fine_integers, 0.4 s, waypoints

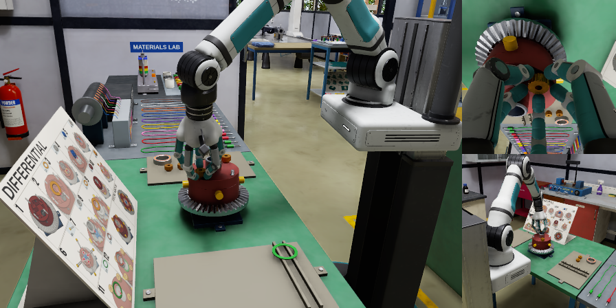R 566 244 136, -1 -20 -98, 66 -74 14, 31, tips 0 -24 146, 23 -7 147, 14 19 147, -14 18 146, -22 -7 146. Base. Camera 565 1079 513, -8 -92 -37, -100 8 2
56583,24394,13644,27660,10373,-1187,3067,0,-2371,14637,2255,-699,14660,1369,1886,14673,-1394,1828,14634,-2192,-744,14640,0,0,0

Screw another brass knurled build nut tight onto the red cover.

56573,24376,13456,27659,10330,-1157,2095,0,-1871,14637,1755,-599,14660,1069,1486,14673,-1094,1528,14634,-1792,-544,14640,-8,17,-1
